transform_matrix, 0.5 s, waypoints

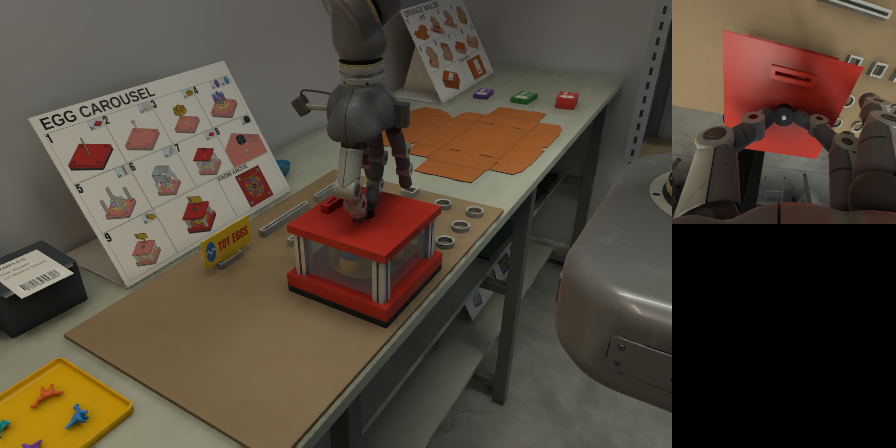R 499 -100 949, 1 -2 -100, 19 -98 2, 23, tips 0 -24 175, 30 102 174, 0 22 177, -30 95 176. Base. Camera 87 510 1314, 53 -70 -48, -81 -59 -4
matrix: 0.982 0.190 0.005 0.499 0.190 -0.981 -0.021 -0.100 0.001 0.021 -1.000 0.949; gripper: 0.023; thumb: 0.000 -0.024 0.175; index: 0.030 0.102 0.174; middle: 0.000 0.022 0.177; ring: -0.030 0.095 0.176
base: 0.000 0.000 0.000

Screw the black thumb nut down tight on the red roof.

matrix: 0.605 -0.796 -0.020 0.498 -0.796 -0.605 -0.016 -0.101 0.000 0.025 -1.000 0.949; gripper: 0.008; thumb: 0.000 -0.001 0.166; index: 0.030 0.102 0.173; middle: 0.000 -0.011 0.161
